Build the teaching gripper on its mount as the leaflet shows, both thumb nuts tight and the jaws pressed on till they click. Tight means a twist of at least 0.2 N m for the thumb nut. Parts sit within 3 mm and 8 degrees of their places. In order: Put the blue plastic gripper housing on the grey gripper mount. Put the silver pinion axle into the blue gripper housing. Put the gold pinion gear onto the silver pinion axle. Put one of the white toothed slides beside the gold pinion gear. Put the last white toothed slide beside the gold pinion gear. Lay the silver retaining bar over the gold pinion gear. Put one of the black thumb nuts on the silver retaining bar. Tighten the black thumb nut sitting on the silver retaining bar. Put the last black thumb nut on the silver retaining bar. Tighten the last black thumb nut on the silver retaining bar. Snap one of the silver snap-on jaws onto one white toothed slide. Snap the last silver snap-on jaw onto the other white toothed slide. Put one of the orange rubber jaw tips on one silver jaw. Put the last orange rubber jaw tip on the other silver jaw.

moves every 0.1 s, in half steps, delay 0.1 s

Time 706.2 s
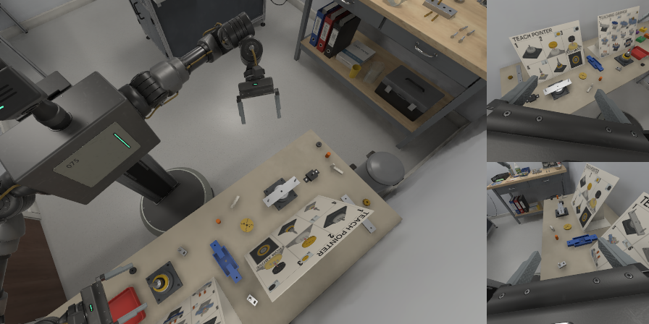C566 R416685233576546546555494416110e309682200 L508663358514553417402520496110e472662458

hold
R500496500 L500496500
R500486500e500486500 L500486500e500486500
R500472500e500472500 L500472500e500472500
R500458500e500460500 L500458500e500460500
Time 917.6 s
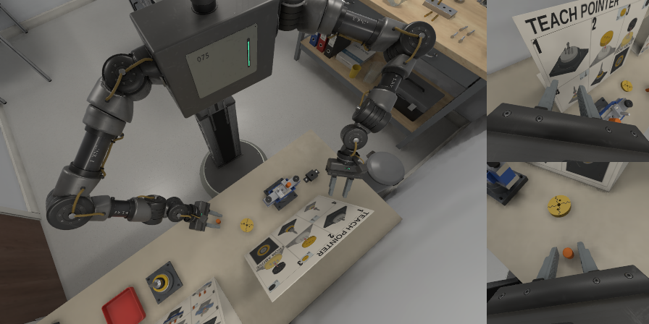C566 R465746287565575490485500401036e376648284 L576702303490571430401500514038e618627399

hold
R500500500500500502475
hold
hold
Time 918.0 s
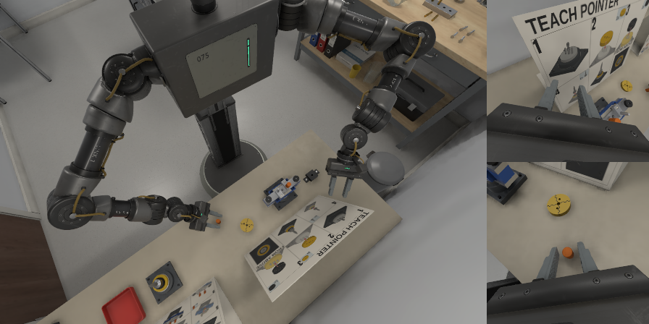C566 R465746287565576490485500401031e376648284 L576702303490571430401500514038e618627399

hold
hold
hold
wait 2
R508486503
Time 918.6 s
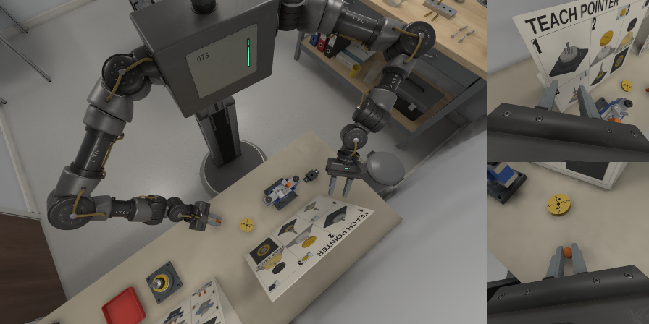C566 R465746287565576490485500401015e376648283 L576702303490571430401500514038e618627399

R519472509
R540460519
R563458529e536494479
R583454538e558500473
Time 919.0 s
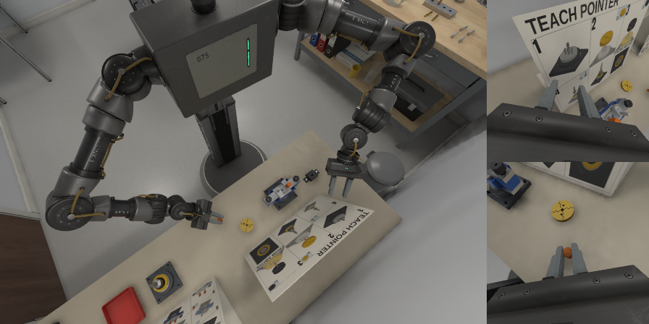C566 R467743288565576490485500401015e377647282 L576702303490571430401500514038e618627399

R594454543e572504472
R598452544e582506473
R598454544e596502472
R600452544e604498474
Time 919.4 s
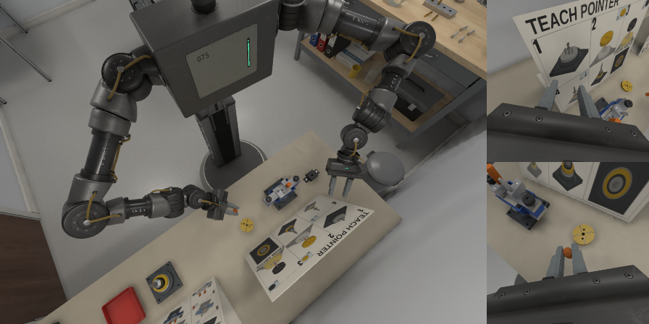C566 R486733297565576490485500401015e391648277 L576702303490571430401500514038e618627399

R600452546e613492477
R598454544e619486482
R596454543e621478486
R585458539500500500500e616474495
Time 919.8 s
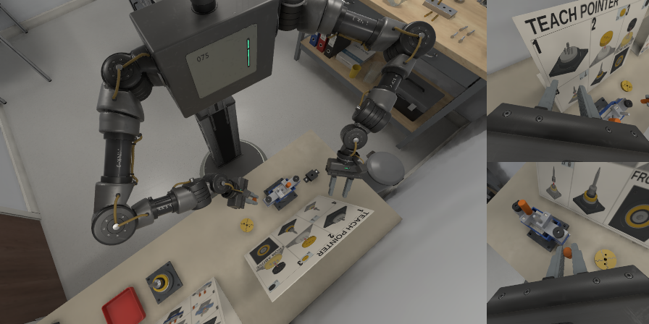C566 R506723306565576490485500401015e413646273 L576702303490571430401500514038e618627399

R577462536e606474502
R565472529e589478505
R552482524e571484506
R537492517e549494508
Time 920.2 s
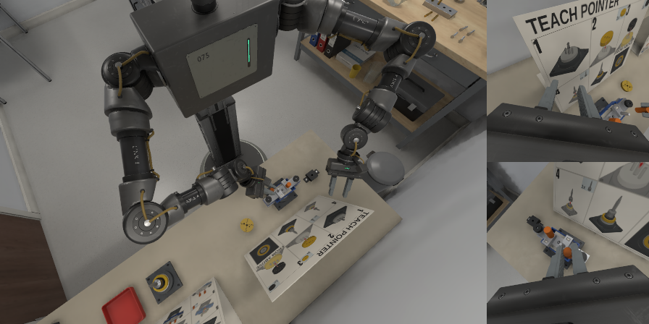C566 R522716313565575490485500401015e434642272 L576702303490571430401500514038e618627399

R523498512e531498508
R510502505e514500503
hold
hold
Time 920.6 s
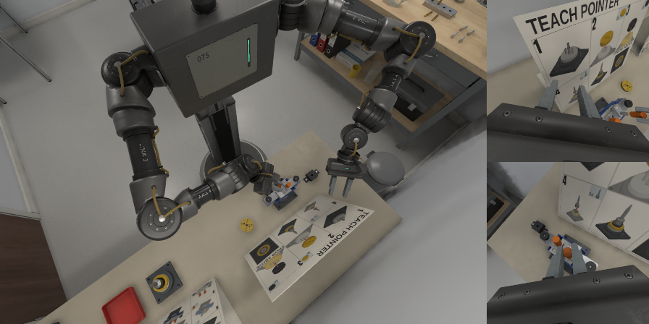C566 R528715315565576490485500401015e442641274 L576702303490571430401500514038e618627399

L500498500
hold
hold
R502504500
R502508500500500498500
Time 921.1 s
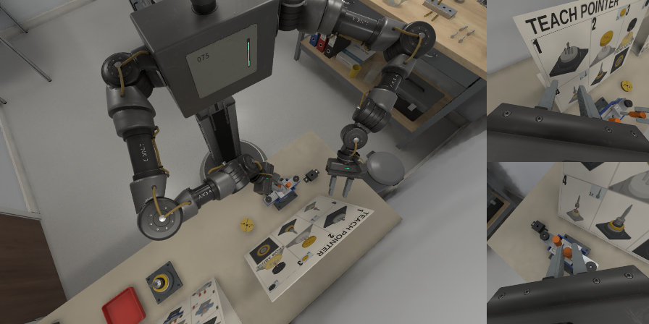C566 R528715315565576490485500401015e442641274 L576702303490571430401500514038e618627399

R500510500
R498508498
R500506500
R500508500
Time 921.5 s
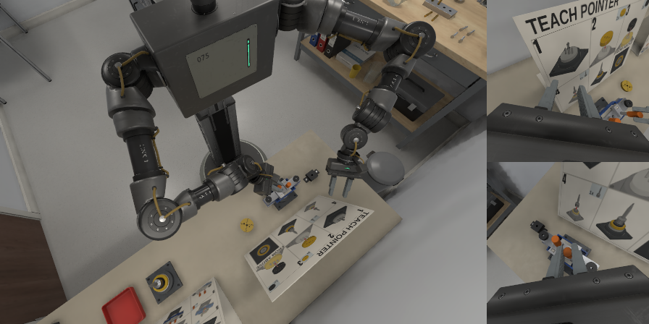C566 R528717315565575490485500401015e441643274 L576702303490571430401500514038e618627399

R500510500
R500510498
R502510498
R502512498
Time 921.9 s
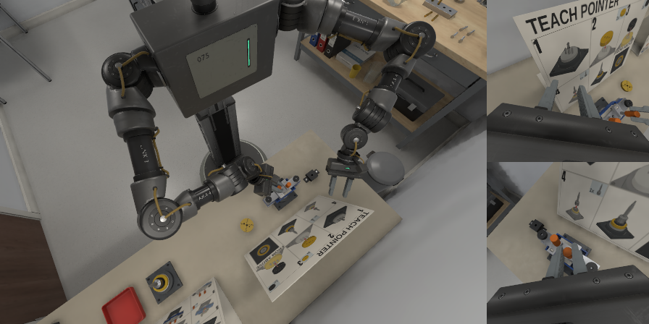C566 R528719315565575490485500401016e441644274 L576702303490571430401500514038e618627399

R502512498
R502512498
R502510498
R500510498
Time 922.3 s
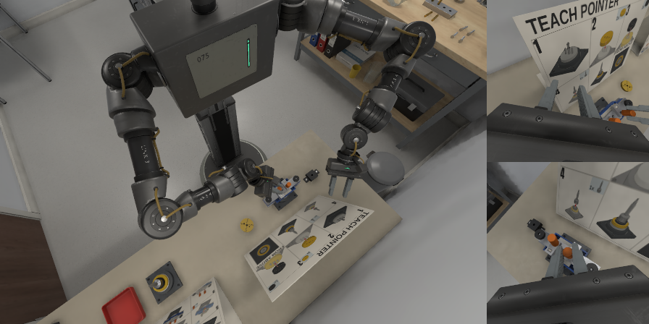C566 R529721314565575490485500401017e440646275 L576702303490571430401500514038e618627399

R500510500
R500510500
R500508500
hold
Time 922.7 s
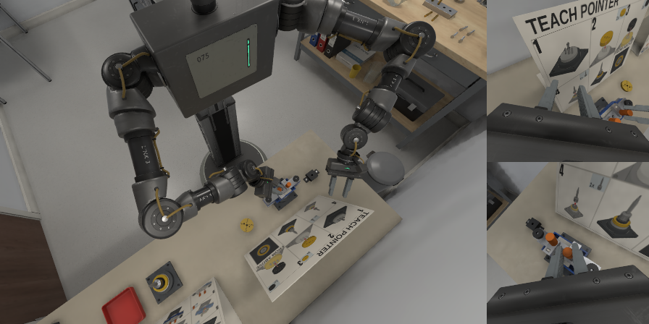C566 R529723314565575490485500401017e440648276 L576702303490571430401500514038e618627399

R498502500
hold
hold
hold
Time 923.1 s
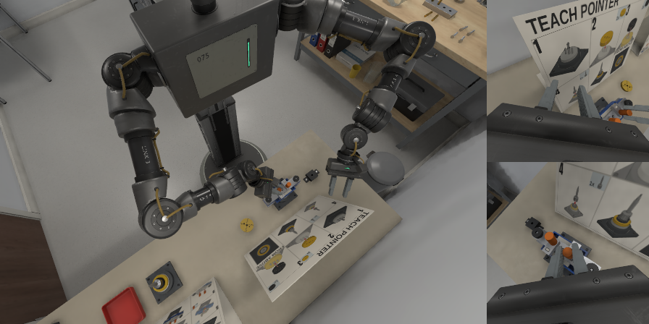C566 R529724314565575490485500401017e439648276 L576702303490571430401500514038e618627399

R500500500500500500521
hold
hold
hold
hold
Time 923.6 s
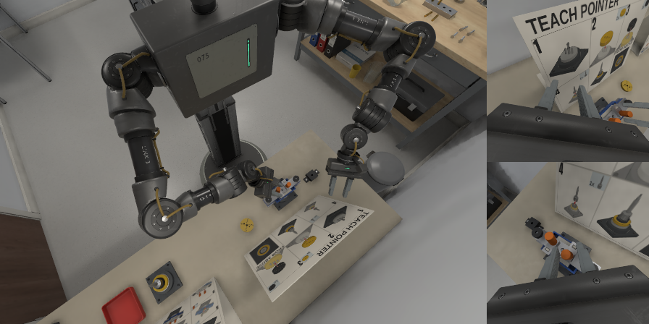C566 R529724314565575490485500401032e439648276 L576702303490571430401500514038e618627399

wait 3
R492492503500500500532
R482482503
R468468505
R458458505
